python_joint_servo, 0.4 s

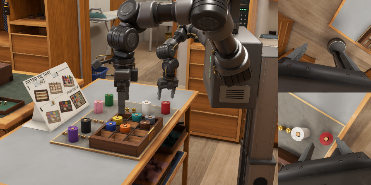R joints 96 76 -127 134 -73 -31 32, 305 -485 117, 10 -21 -97, -91 -42 0, 72. L joints -22 136 22 103 -72 39 128, 448 473 445, 0 0 -100, 0 -100 0, 110. Torso joints 874. Base. Camera 328 1629 894, 6 -94 -34, -100 -6 0
right.servo_j([1.671, 1.319, -2.208, 2.340, -1.278, -0.548, 0.564])
right.gripper.move(0.072)
left.servo_j([-0.382, 2.379, 0.391, 1.792, -1.249, 0.686, 2.228])
left.gripper.move(0.110)
torso.move(0.874)
base.move(0.000, 0.000, 0.000)

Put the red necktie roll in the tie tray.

right.servo_j([1.672, 1.356, -2.204, 2.330, -1.274, -0.555, 0.522])
left.servo_j([-0.380, 2.379, 0.392, 1.794, -1.249, 0.686, 2.229])
